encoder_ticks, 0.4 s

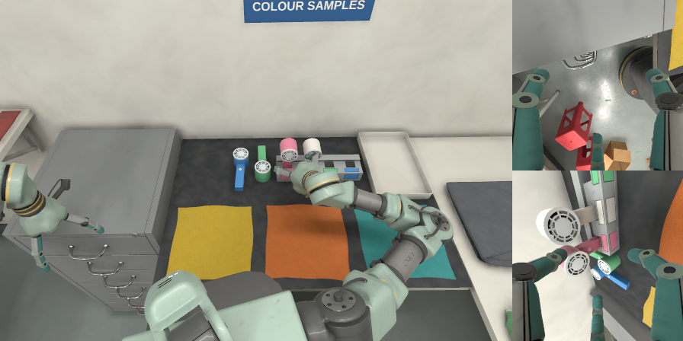R joints 53 64 -43 139 77 -108 -35, 505 -312 143, 76 -3 -65, -40 77 -51, 97, tips 0 -57 147, 49 29 147, -49 28 146. L joints 98 61 -79 108 -130 135 -92, 438 343 175, 0 0 -100, 0 -100 0, 142, tips 0 82 147, 71 -41 147, -71 -41 147. Torso joints 249. Base. Camera -44 -46 892, 61 -15 -78, -26 -96 -2
2649,2775,1557,3626,2925,822,1655,97,0,-57,147,49,29,147,-49,28,146,3167,2747,1154,3280,563,3585,1005,142,0,82,147,71,-41,147,-71,-41,147,249,0,0,2048

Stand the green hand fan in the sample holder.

2865,2644,1408,3479,3242,598,2213,98,0,-57,147,49,29,146,-49,28,146,3167,2747,1154,3281,564,3585,1005,142,0,82,147,71,-41,147,-71,-41,147,249,0,0,2048
